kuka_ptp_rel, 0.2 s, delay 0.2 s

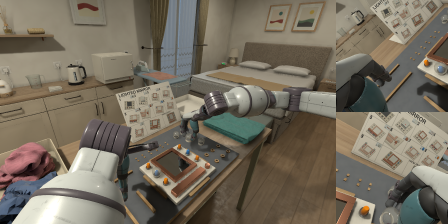R joints 92 47 -77 117 38 -86 79, 712 -144 113, 3 0 -100, 98 -20 2, 30, tips 21 32 153, 34 81 154, 9 82 154. L joints 61 61 -32 123 58 -77 27, 648 278 171, 0 0 -100, -94 34 0, 119, tips 21 12 152, 30 -128 154, 6 -128 154. Torso joints 476. Base. Camera 259 440 599, 65 -62 -44, -68 -73 2

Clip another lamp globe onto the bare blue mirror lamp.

R: PTP_REL {A1 -1.06, A2 -2.32, A3 -0.28, A4 0.10, A5 -1.21, A6 -4.44, A7 5.81}
R: GRIP(14.7)
L: PTP_REL {A1 0.16, A2 -0.11, A3 -0.06, A4 0.08, A5 -0.09, A6 -0.20, A7 0.10}
L: GRIP(118.8)
